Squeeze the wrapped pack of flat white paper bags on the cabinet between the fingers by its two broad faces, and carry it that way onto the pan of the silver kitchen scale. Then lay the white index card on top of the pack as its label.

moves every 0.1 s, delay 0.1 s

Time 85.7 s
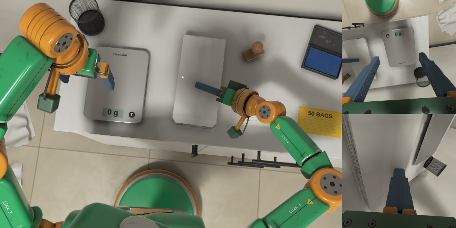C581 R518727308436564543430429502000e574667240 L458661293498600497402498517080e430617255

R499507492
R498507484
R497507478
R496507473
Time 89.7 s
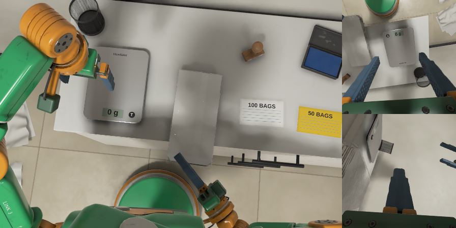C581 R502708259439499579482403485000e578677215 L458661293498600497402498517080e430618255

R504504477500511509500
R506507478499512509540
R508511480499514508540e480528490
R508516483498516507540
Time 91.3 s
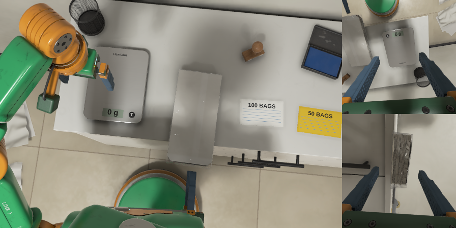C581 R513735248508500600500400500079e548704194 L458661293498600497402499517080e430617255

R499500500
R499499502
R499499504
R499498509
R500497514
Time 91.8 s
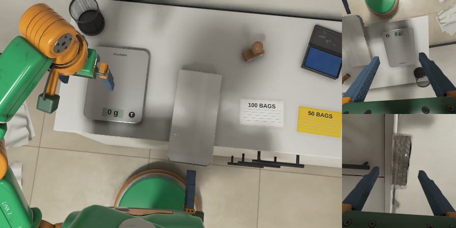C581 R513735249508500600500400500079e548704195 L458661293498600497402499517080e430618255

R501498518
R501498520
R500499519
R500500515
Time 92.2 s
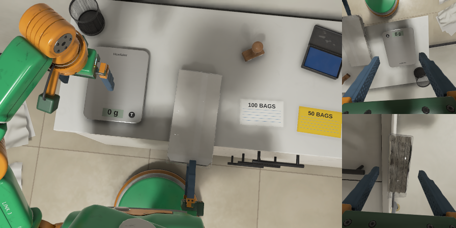C581 R513734257508500600500400500079e549704198 L458661293498600497402499517080e430617255

R500500510
R500500506
hold
hold
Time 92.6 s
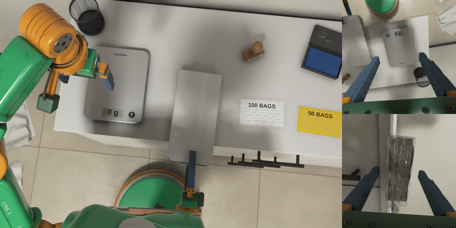C581 R513734262508500600500400500079e550705200 L458661293498600497402499517080e430617255

R500499499500501500460
R500500499500501500460
R500500499500500500460
R500500499500500500460
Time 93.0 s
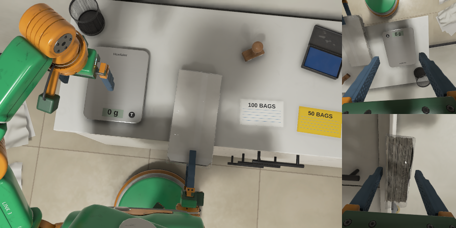C581 R514734262508500600500400500065e549705200 L458661293498600497402499517080e430617255

R500499499501500500490
R500499499501500500490
R500498499501500500490
R500496499
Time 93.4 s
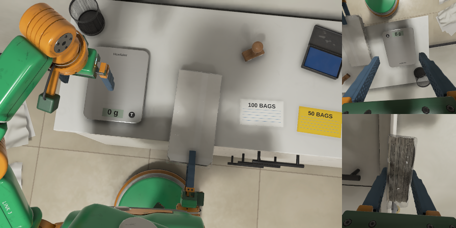C581 R514734262508500600500400500041e550705200 L458661293498600497402498517080e430617255

R500494499
R500488500
R500483500
R499481499
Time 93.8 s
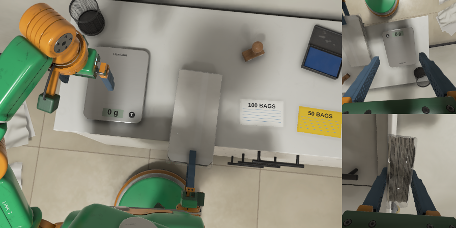C581 R514732262508502600500400502041e551704200 L458661293498600497402499517080e430617255

R499480498
R500484499
R500490499
R500495499
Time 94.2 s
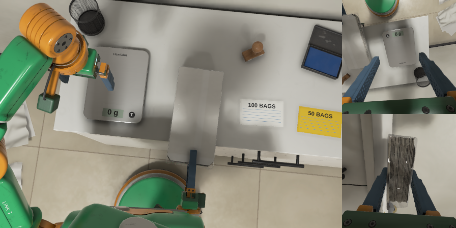C581 R514725262508502600500400502041e554702199 L458661293498600497402499517080e430617255

R499497499
hold
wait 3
R501499499
hold
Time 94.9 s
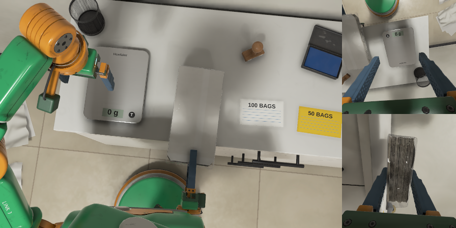C581 R514724262508501600500400501041e554702198 L458661293498600497402498517080e430617255

hold
hold
R498498502501498500500
R496498506501495500500
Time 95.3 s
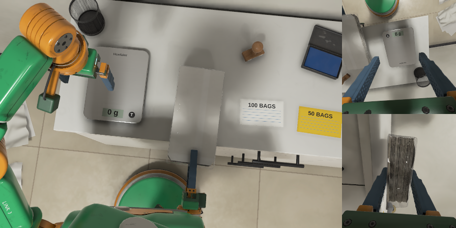C581 R514724262508501600500400501041e554702198 L458661293498600497402498517080e430617255

R494498512502491500500
R491498518502488500500
R489497523502485500500
R487497526503483500500
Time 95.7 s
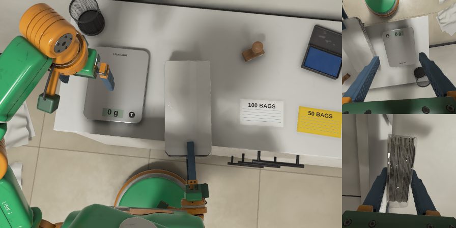C581 R511724269492503600501400503041e559700202 L458661293498600497402498517080e430617255

R486497527503482500500
R486498527502483500500
R486497526502483500500
R486497525503484501500
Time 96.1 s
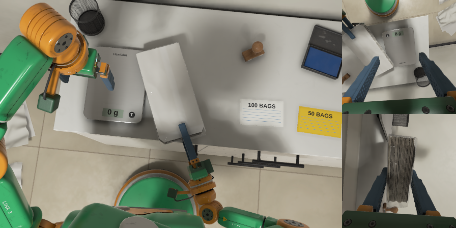C581 R506724279468503595500400503041e566695212 L458661293498600497402498517080e430617255

R487497523503485501500
R487498520503486501500
R488498518502487501500
R489497516502489501500
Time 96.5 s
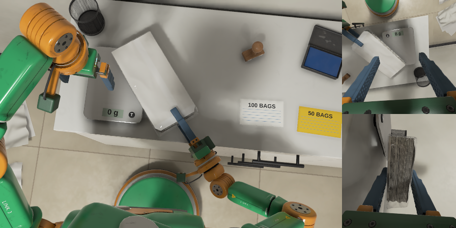C581 R499724290443501582500400501041e568692221 L458661293498600497402498517080e430617255

R489497515502490500500
R489498513501490501500
R490498512501490501500
R490497511502490501500
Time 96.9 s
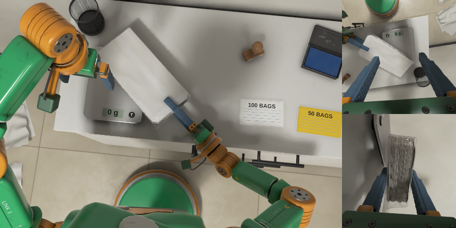C581 R495724297430502571499400502041e567690229 L458661293498600497402498517080e430617255

R489497511502491501500
R488497510502490501500
R488496510501490502500
R488496510501490502500
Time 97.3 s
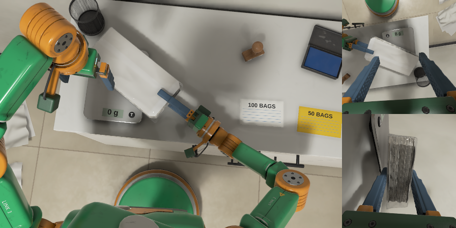C581 R490724302419502558498400501041e564688238 L458661293498600497402498517080e430617255

R489498508501492501500
R491499506501493500500
R495500503500496499500
R498501501500499499500
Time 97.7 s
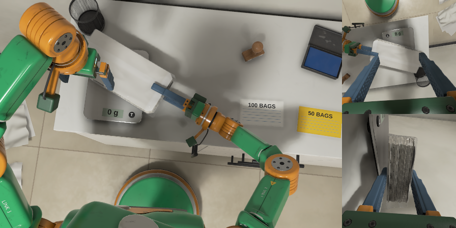C581 R486724305412503547497400501041e559686247 L458661293498600497402498517080e430617255

R499502499500500500500
R499501498500500500500
R500500499
R500500499500500500513
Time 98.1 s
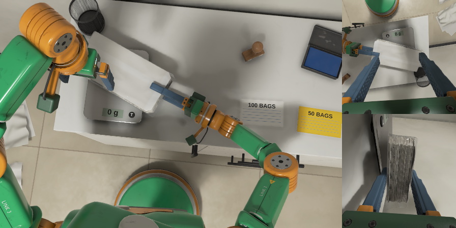C581 R486725306412507547494400503041e558685248 L458661293498600497402499517080e430617255

hold
R499500498501500501522
R500501498
R500501499500500500513
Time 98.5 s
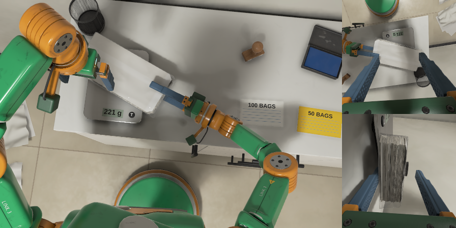C581 R486726306412507546494400503067e558685248 L458661293498600497402498517080e430617255

R499501499500500500500
R499501499
hold
hold
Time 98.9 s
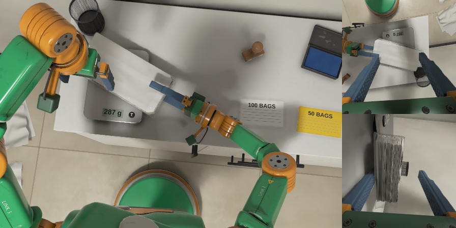C581 R486726306412506547494400503080e557686248 L458661293498600497402498517080e430617255

R500500498
R502500497
R507500495
R513500492
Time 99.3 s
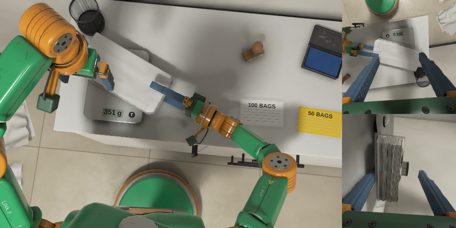C581 R487726305412507547494400503080e558686248 L458661293498600497402499517080e430617255

R520500489
R525500487
R527498488498502500500
R525497492496505499500
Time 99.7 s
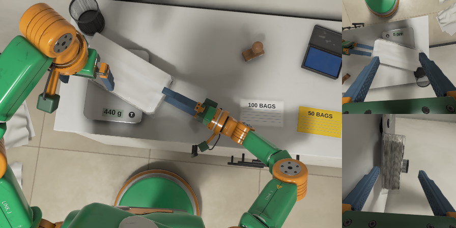C581 R496726301412507547494400503080e563684244 L458661293498600497402499517080e430617255

R523496499493508499500
R520494504490511499500
R518493507488512498500
R517494508488513498500
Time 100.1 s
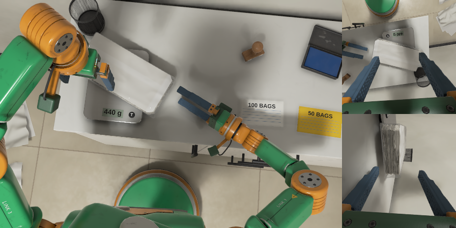C581 R505724301419515557493402516080e570679238 L458661293498600497402499517080e430617255

R517494508487513498500
R517495507486513498500
R517495506486512499500
R516496505486511499500
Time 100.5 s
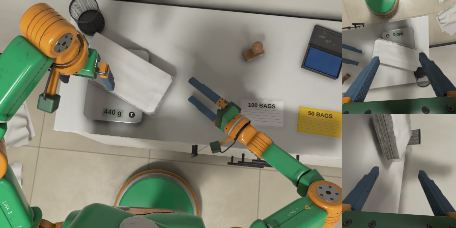C581 R513722304432530567496407537080e576673233 L458661293498600497402498517080e430617255

R517497504485511499500
R516498502484511499500
R516498500484510499500
R517499499484509498500
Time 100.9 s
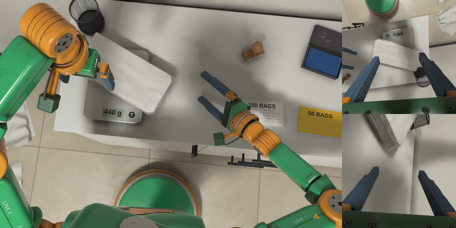C581 R520721306443546568502418557080e578669229 L458661293498600497402498517080e430617255

R518500498484508498500
R519501497483508498500
R520502495483507498500
R520503494482506498500
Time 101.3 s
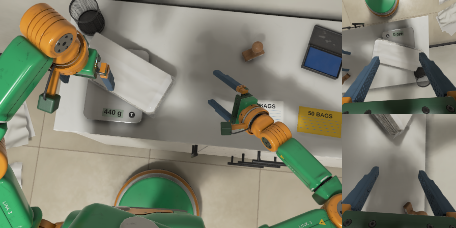C581 R528721306451561562508432573080e579664228 L458661293498600497402498517080e430617255

R522504492482505497500
R523505490482504497500
R524506489482503496500
R525507488483502496500
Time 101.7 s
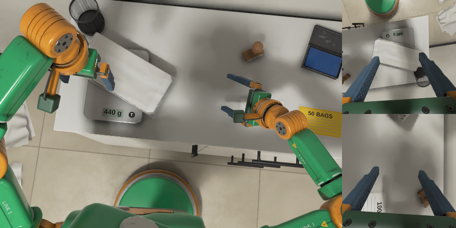C581 R537723302457577547512453587080e579662228 L458661293498600497402498517080e430617255

R528508486482501495500
R530509485482500494500
R530510485483500494500
R531510485484499493500
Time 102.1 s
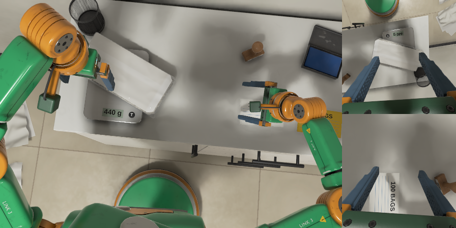C581 R550727296463590524511479597080e578662232 L458661293498600497402498517080e430617255

R529509486486498493500
R524508488489498494500
R517506491492499495500
R511503494495499497500
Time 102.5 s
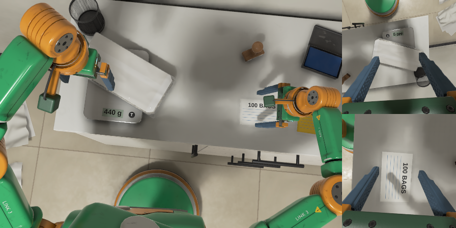C581 R561730291469595505508497600080e576662237 L458661293498600497402498517080e430617255

R505501496
hold
R499500499500500499500
R499500499
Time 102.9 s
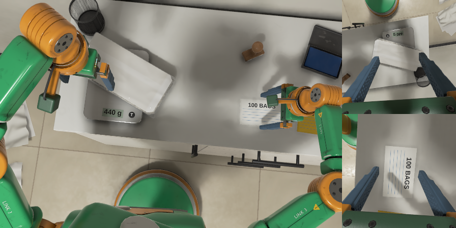C581 R564731290471596502507500600080e575662239 L458661293498600497402498517080e430617255

hold
hold
R499501499
R499503500
R499507500
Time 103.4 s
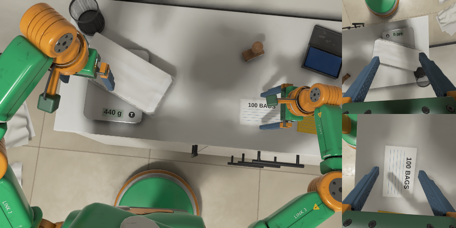C581 R564731290471596502507500600080e575663239 L458661293498600497402498517080e430617255

R499510500
R499511500499499500500
R499511500
R499510500
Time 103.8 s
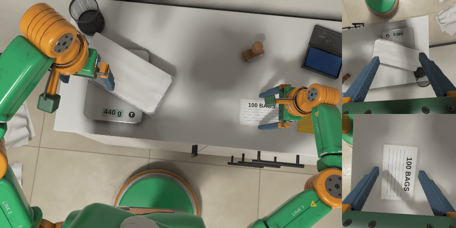C581 R564735290471596501507501600080e574664241 L458661293498600497402498517080e430617255

R499508499
R499506499
R499504499
R499503499
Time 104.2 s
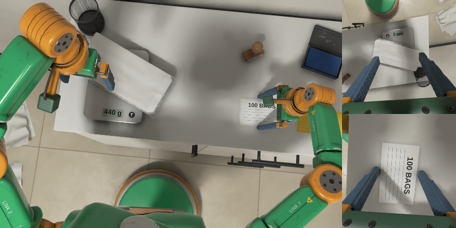C581 R564739290471596501506501600080e573666242 L458661293498600497402498517080e430617255

R499502499
hold
hold
hold
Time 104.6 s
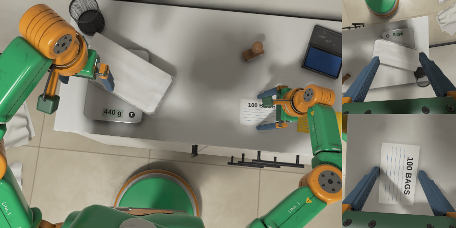C581 R564739291471596501506500600080e572666242 L458661293498600497402498517080e430617255

R499502499500500500492
hold
hold
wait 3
R499502499500500499492
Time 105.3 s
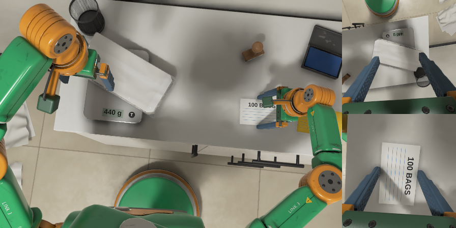C581 R564739290471596501506500600073e572666242 L458661293498600497402498517080e430617255

hold
R499502499500500500492
hold
hold
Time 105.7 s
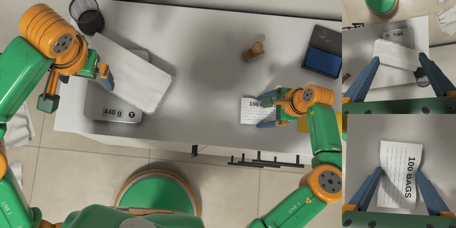C581 R564739291471596501506500600068e572666242 L458661293498600497402498517080e430617255

hold
hold
hold
hold
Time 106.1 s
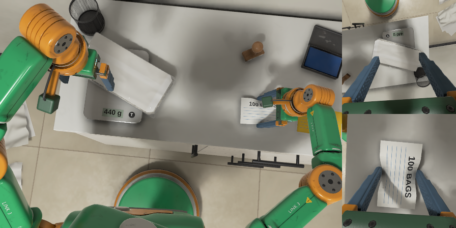C581 R564739291471596501506500600069e572666242 L458661293498600497402498517080e430617255

hold
hold
hold
R499501498
